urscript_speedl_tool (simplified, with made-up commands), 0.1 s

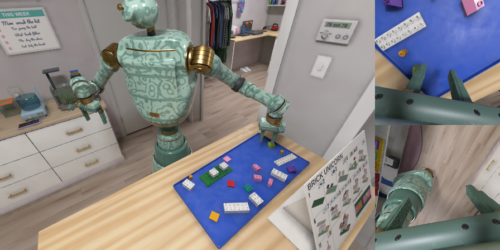R -538 538 796, 1 100 3, -95 0 32, 110. L 394 604 665, 0 100 -1, -96 0 27, 44. Base. Camera 686, -2 60 80, 100 3 0

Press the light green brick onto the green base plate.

right: speedl(in_tool([0.000, 0.000, 0.000, 0.00, 0.00, 0.00]), a=5)
right: rq_move(0)
left: speedl(in_tool([-0.096, -0.109, 0.067, -0.01, -0.01, -0.20]), a=5)
left: rq_move(152)
set_base([0.000, 0.000, 0.00])
